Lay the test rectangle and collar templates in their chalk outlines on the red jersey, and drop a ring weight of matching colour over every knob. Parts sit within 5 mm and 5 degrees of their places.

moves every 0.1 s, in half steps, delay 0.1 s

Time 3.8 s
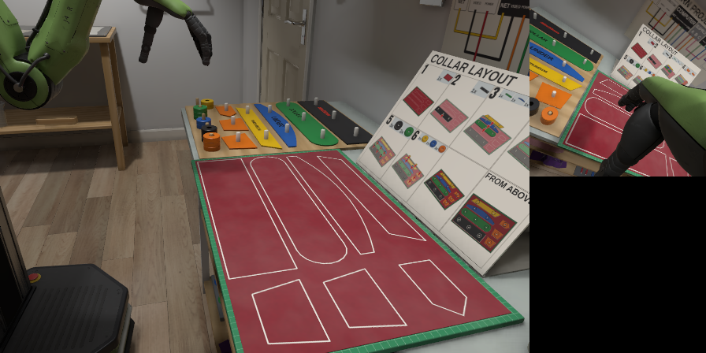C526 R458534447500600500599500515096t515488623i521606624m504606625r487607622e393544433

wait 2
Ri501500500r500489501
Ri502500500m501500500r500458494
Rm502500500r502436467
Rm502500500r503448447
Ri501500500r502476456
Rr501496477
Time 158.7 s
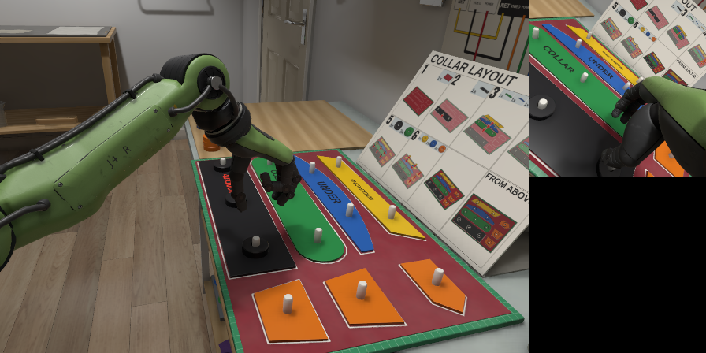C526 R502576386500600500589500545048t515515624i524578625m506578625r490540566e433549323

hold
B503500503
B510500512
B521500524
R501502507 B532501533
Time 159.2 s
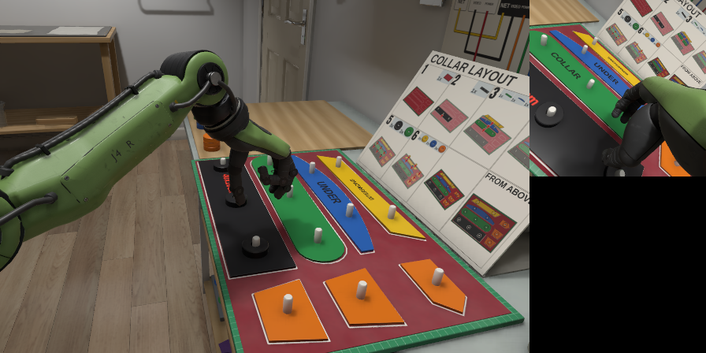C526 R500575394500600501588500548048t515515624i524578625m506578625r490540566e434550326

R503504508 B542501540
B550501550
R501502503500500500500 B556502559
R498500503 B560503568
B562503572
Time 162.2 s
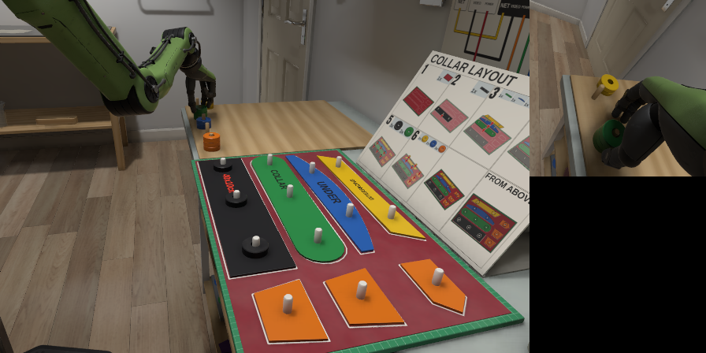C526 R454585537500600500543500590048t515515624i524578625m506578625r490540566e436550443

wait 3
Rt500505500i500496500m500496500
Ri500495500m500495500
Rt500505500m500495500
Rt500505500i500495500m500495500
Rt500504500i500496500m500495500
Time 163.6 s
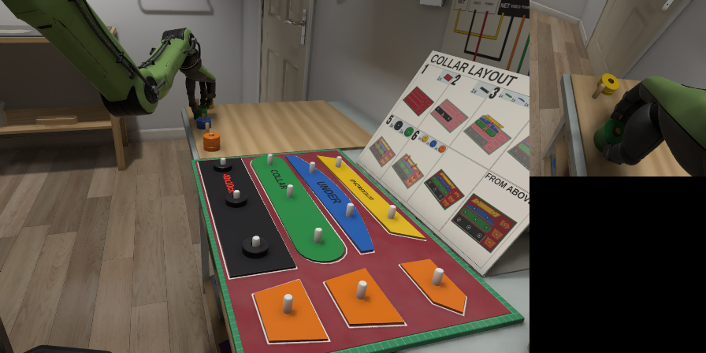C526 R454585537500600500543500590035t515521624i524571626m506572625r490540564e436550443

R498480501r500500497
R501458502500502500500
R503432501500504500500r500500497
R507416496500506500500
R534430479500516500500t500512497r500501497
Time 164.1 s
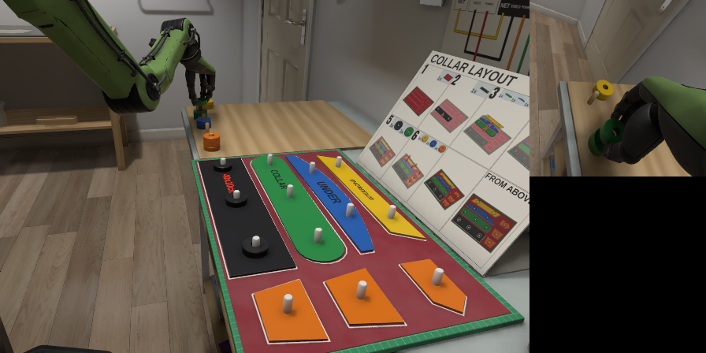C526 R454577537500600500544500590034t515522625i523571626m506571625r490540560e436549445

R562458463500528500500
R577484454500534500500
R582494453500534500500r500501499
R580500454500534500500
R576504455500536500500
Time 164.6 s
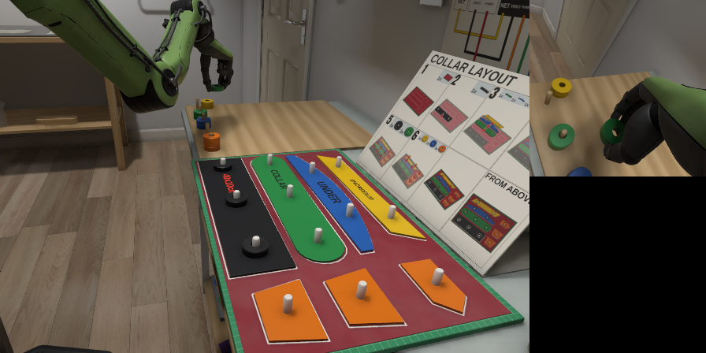C526 R469567528500600500564500577034t515522624i523571626m506571625r490541557e447547441

R576508455500536500500t500512498r500501499
R574510456498534501500
R572512457497534499500
R565516461500530500500
R541530474
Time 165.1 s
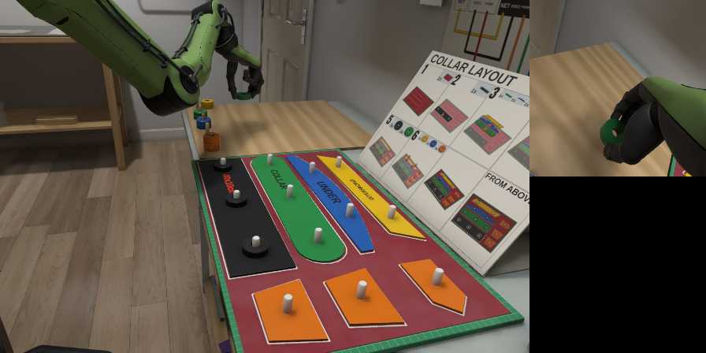C526 R489570517499600500585501552034t515522624i523571626m506571625r490543556e458545434

R515538490
R501526497
R499508498
hold
R500498500
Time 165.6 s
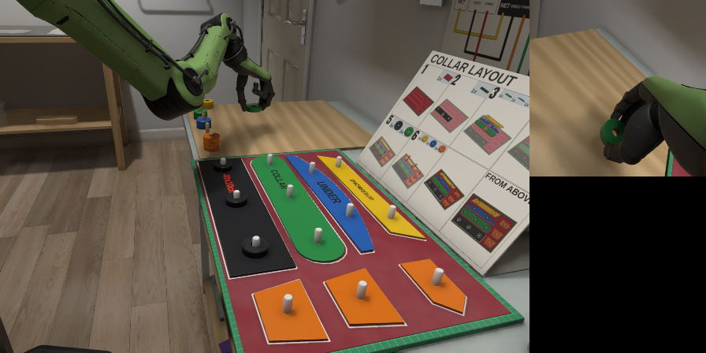C526 R494576514500600500589500546034t514522624i523571626m506571625r490543556e460546430

B499500499
B494500492
B484500479
R500496496 B472501463
R502494492 B461502448
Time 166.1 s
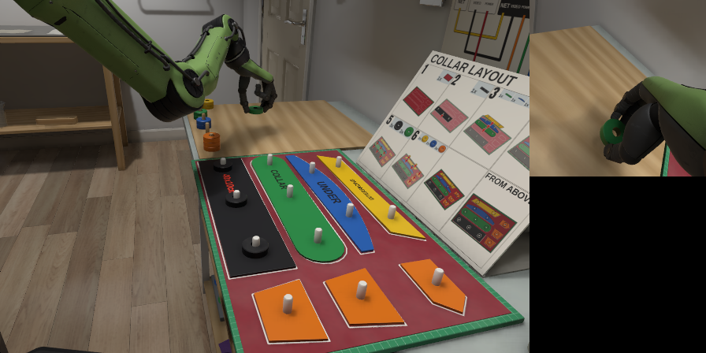C526 R497577509500600500590500544034t514522624i523571626m506571625r490543556e461545426

B452503437
R499496496 B446503431
R497496497500500500500 B444504428
B443504426
R499498499 B445504429
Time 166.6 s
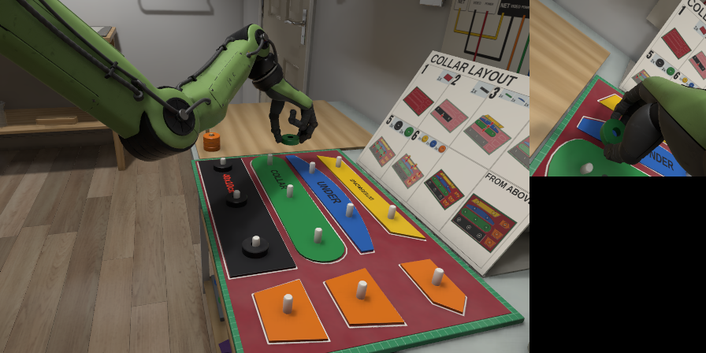C526 R519576450500600500598500522034t514522624i523571626m506571625r490543556e464545378

B449503436
B456503444
B465502455
R500500504 B475501470
B487501486
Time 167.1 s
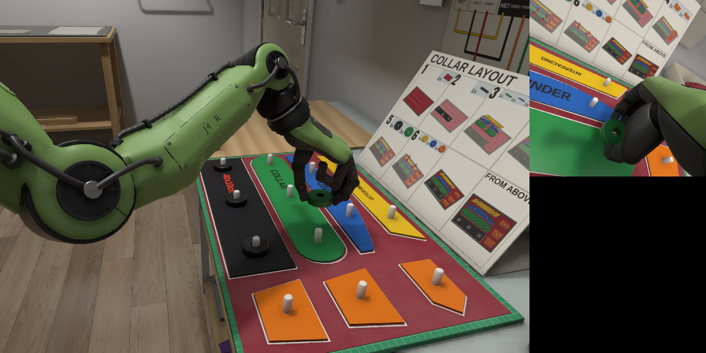C526 R526576388500600500600500499034t514522624i523571626m506571625r490543556e457545332

R501500507
hold
hold
hold
Ri500494499
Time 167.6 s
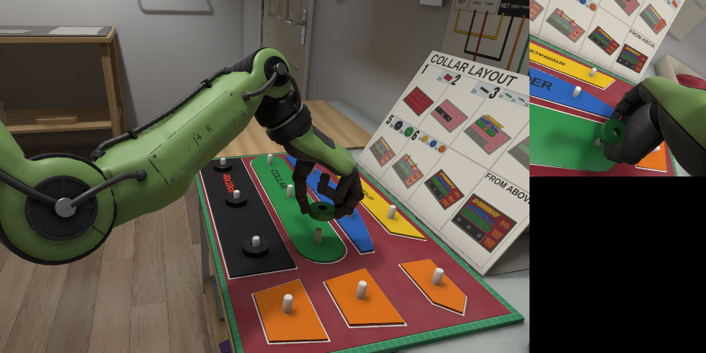C526 R526576383500600500600500497034t514522624i523571626m506571625r490543556e455545327

hold
hold
R499518506500496500500
R498536508500492500500
R497548505500490500500
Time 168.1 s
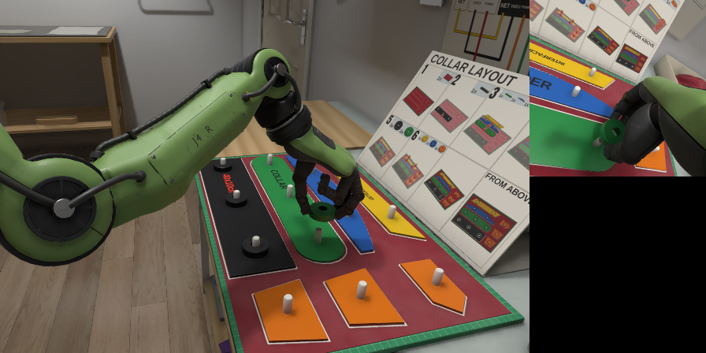C526 R526577383500600500600500498034t514522624i524571626m506571625r490543556e454546327

R499548502501492498500
R502540501500494500500
R502528501500496500500
R502514501
hold
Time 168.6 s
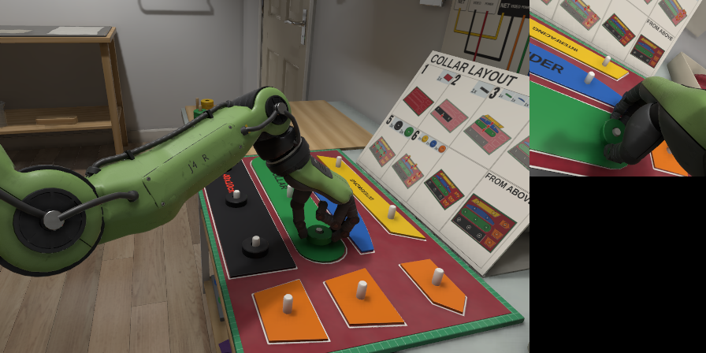C526 R526588383500600500600500505034t514522624i524570626m506571625r490543556e452548326

hold
hold
Rt500506499i500497499m500497499
Rt501500500i500499500m500499500
Rt500498500i500502500m500502500
Rt500498500i500503500m500503500
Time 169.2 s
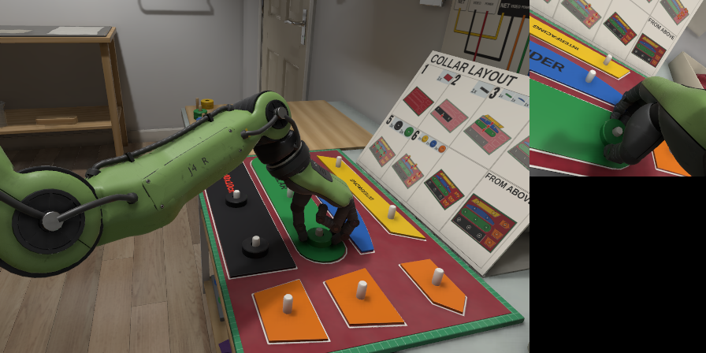C526 R526589383500600500600500505035t514521625i524571625m507571625r490543556e452548326

Rt500497500i500504500m500504500
Rt500495500i500507500m500506500r500499502
Rt500496500r500499505
Ri499503500r500498508
Rr500498506
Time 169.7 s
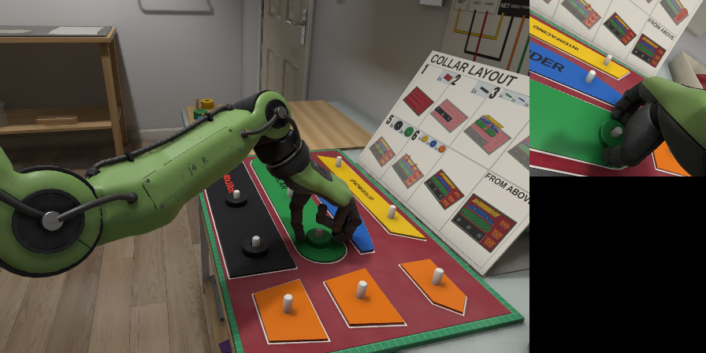C526 R526589383500600500600500505047t514516625i524578626m507578625r490542558e452548326

Rr500499505
R499490502
R499474502500504500500r500500502
R493452508
R483432523500498500500
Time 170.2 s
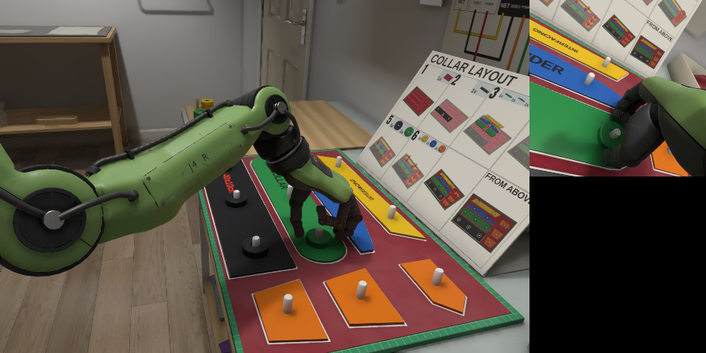C526 R526587384500600500600500504048t514515625i523578626m507579625r490540565e452548327

R471438541500486500500
R459466559500474500500
R457490563500470500500
R465500552500474500500
R477502533500484500500
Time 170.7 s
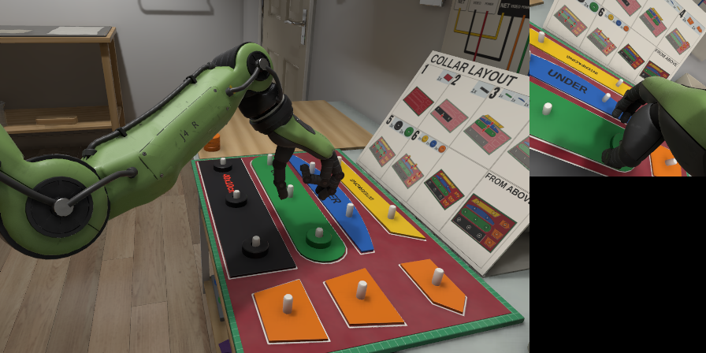C526 R518575395500600500598500518048t514515625i523578626m507579625r490540566e451548333

R490502515
hold
R499500502
hold
B502500503
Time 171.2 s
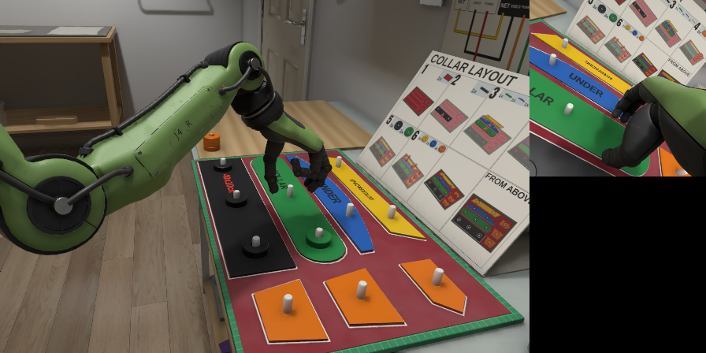C526 R515575399500600500597500525048t514515625i523578626m507579625r490540566e449549335

B507500512
B515500524
B523501534
R500504507497498501500 B531501541
B536501548
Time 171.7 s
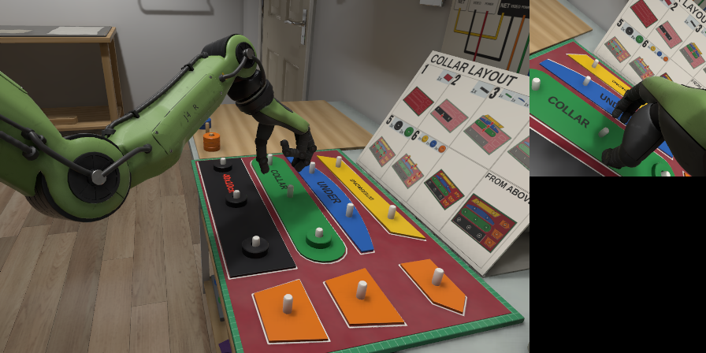C526 R510575422500600501593500536048t514515625i523578626m507579625r490540566e451549349

R499500502500500500500 B541501557
R499498502 B544502565
B546502570
B545502572
R499500501 B544502570
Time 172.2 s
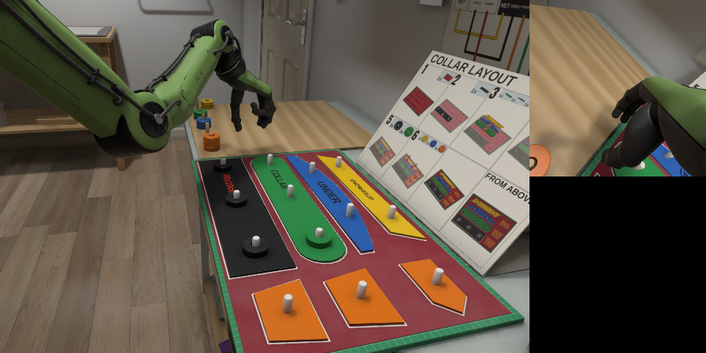C526 R491576480500600500582500558048t514515625i523578626m507579625r490540566e452549392

B542502568
B539501562
B534501554
B528500545
R500498496 B521500535
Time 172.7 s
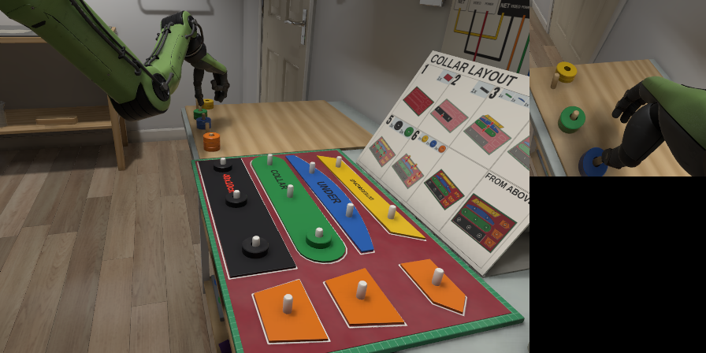C526 R461576528500600500566501575049t514515625i523578626m507579625r490540566e443549435

B513500522
B505500511
R503498497
hold
hold
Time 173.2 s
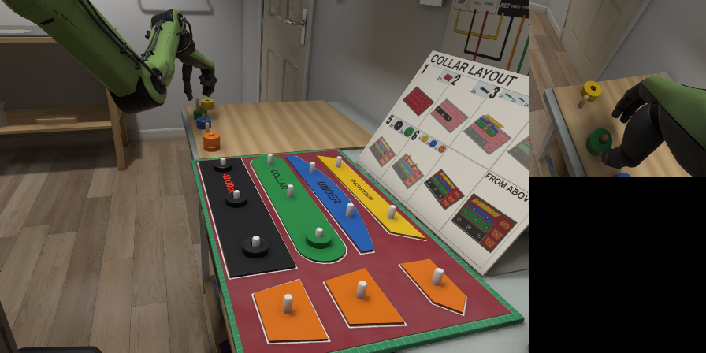C526 R453575536500600500562500579049t514515625i523578626m507579625r490540566e439549446

R498500501
hold
hold
hold
R503518503
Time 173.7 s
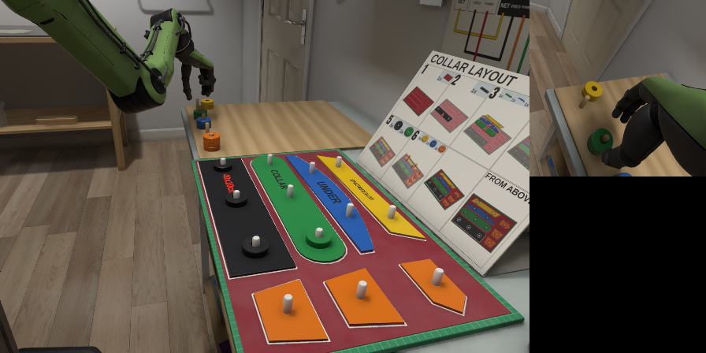C526 R452575536500600500562500579049t514515625i523578626m507579625r490540566e438549446

R507536506500498500500
R506548504500496500500
R503550501500496500500
R500542500500496500500
R500526500
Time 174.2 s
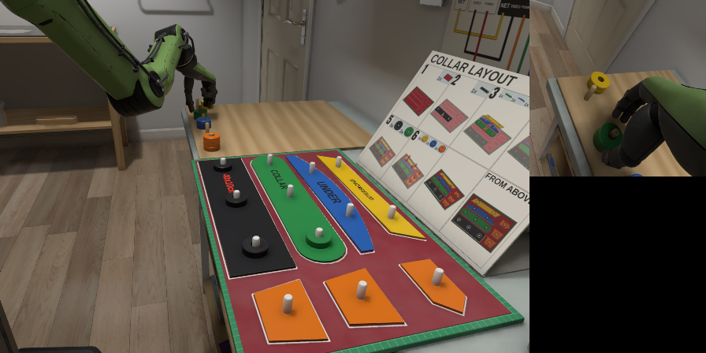C526 R454586537500600500560501580049t514515625i523578626m507579625r490540566e438550445

R500512500
hold
hold
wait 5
Rt501505500i500495500m500495500
hold
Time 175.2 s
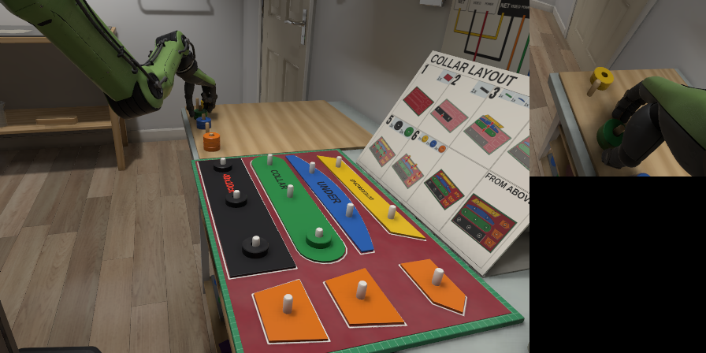C526 R454588537500600500559500581048t514515625i523578626m507579625r490540566e437551444

Rt500505500i500495500m500495500
Rt500505500i500494500m500495500
Rt500504500i500494500m500495500
Rt500505500i500497500m500495500
Rt500503499m500499499
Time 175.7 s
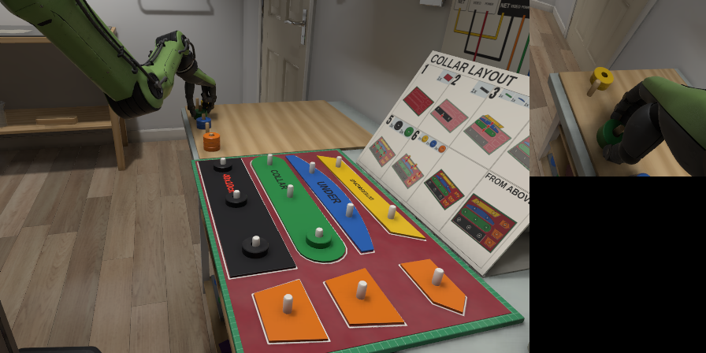C526 R454588537500600500559500581036t515520625i524571626m507571626r490540566e437551444

R500500500t501508499i500497499m500498499r500500499
Rt501512497i499494498m500496498r500500497
Rt501512497m500495498
R500492500t501513497i499493498m499493498r500500497
R500476500500502500500t501512498r500500497
R500454500502504499500
R500434500500506500500m500494499r500500497
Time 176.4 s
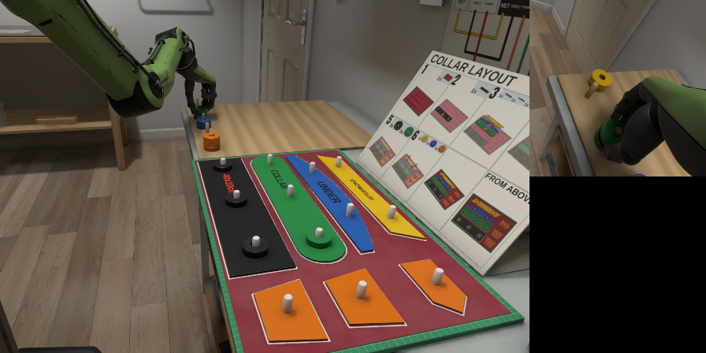C526 R454585537500600500560500580033t515522624i524570625m506570625r490540561e438550444

R492430497
R480444489500500500500r500501497
R476474487500496500500
R485508491
R493524499500496500500i499494499r500501499
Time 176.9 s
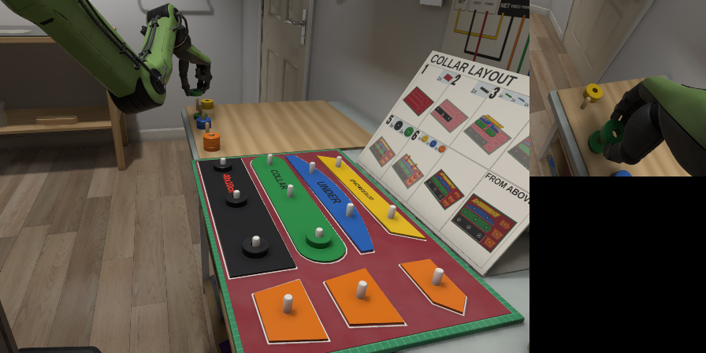C526 R450573535500600500560500580033t515522624i524570625m506570626r490541558e438549446

hold
R498504501500500500500
Rr500501499
hold
B499500497
B495500488
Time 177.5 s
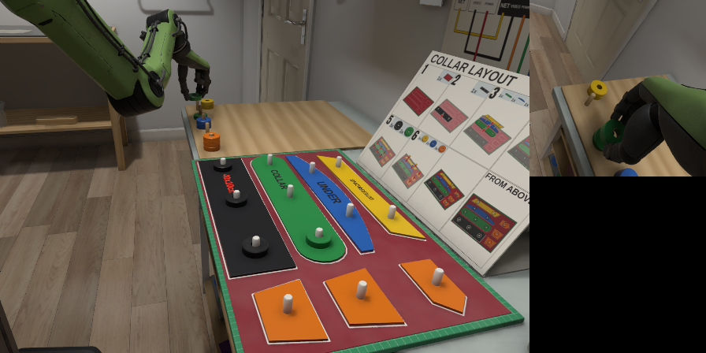C526 R450576535500600500560500580033t515522624i523570625m506570626r490542556e438550445

B489500474
R502496495 B484501461
R504496494 B479501450
B475501441
R499498498 B472502434
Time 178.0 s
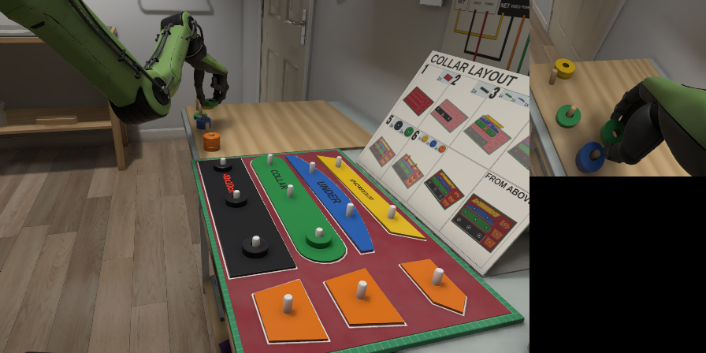C526 R467576519500600500568500573033t515522624i523570625m506570626r490543556e445550430

B470502427
R500498497 B469502425
Rt500512498m500494498 B468502425
B469502426
B471502430
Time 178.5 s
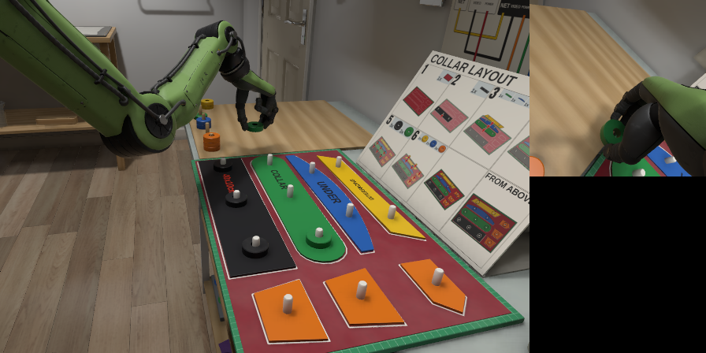C526 R499576470500600500585500552033t515522624i523570625m506570626r490543556e454550391

B474502436
B477502446
B482501457
R499498502 B487501469
R498500503 B492501481
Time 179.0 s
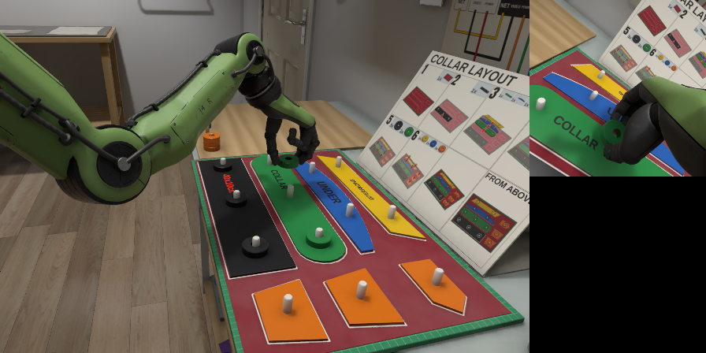C526 R515576425500600500595500532033t515521625i523570625m506570625r490543556e453550358

hold
R501500503
hold
hold
R498498499
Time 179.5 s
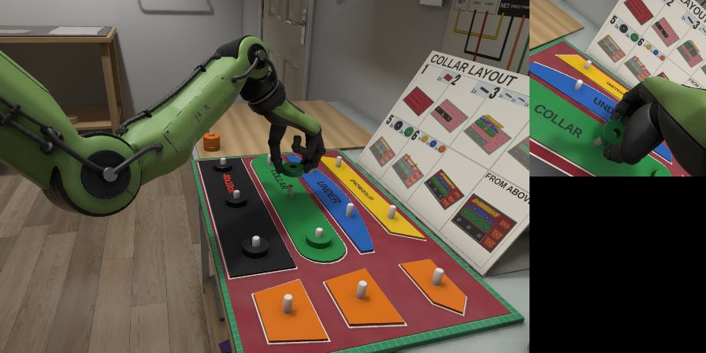C526 R516576419500600500596500529033t515521625i523570625m506570625r490543556e452550353

hold
hold
R499518506498494499500
R497538510497490501500
R496548507497490501500
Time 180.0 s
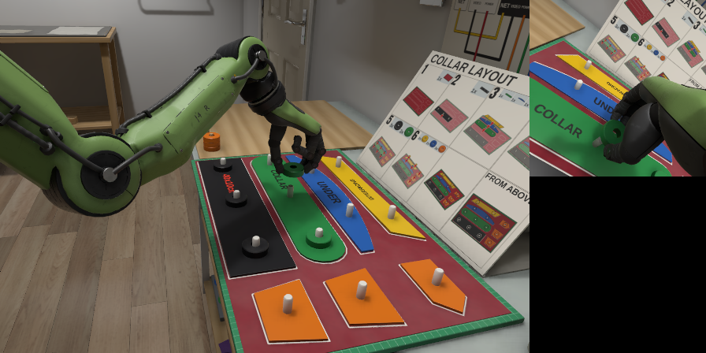C526 R516577419500600500595500530033t515521625i523570625m506570625r490543556e452550353

R499548502500494500500
R500542500500496500500
R498530499
R498514499501498498500
hold
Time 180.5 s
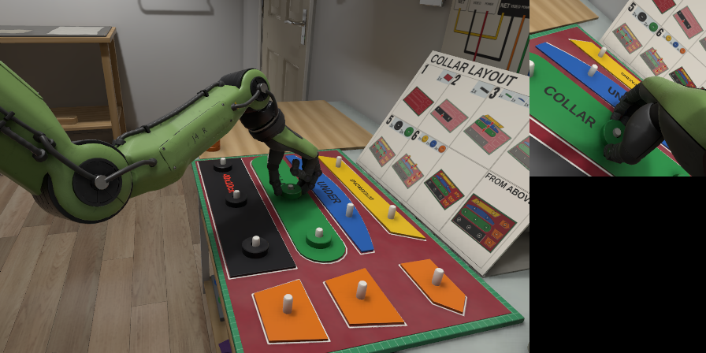C526 R516589420500600499593501536033t515521625i523570625m506570625r490543556e449552353

R500498500
hold
hold
hold
R499498502
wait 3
R499500502t500507499i500497500m500497499
